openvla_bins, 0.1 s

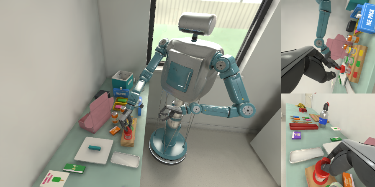R -89 242 878, 19 95 25, -83 29 -48, 0, tips 16 35 124, 16 55 125, 7 45 62. L 143 165 875, -66 73 14, 73 68 -8, 6, tips 15 -32 124, 16 -62 125, 6 -44 74. Base. Camera 837, 4 -82 -57

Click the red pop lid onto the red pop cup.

128 130 129 128 128 128 1 128 128 128 128 128 128 128 128 128 128 128 128 128 128 128 18 128 128 128 128 128 128 128 128 128 128 128 128
